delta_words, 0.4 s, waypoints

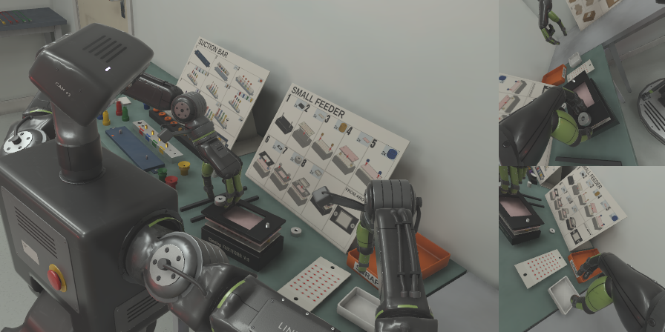R 243 600 718, 0 100 1, 28 -1 96, 40, tips 15 19 124, 23 74 125, 6 74 125, -10 40 66, -21 40 59. L -39 652 971, -1 100 1, -82 -1 57, 33, tips 15 -23 124, 23 -71 125, 6 -71 125, -10 -40 66, -21 -39 60. Base. Camera 1563, 2 50 87, 100 -5 0

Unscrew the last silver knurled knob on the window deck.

R right 0 tipaway 0 close 1t500500500i500501500m500500500r500500499l499500499 L down 1 away 1 cw 45t500500500i500501500m500500500r500500500l500500500 B500500500
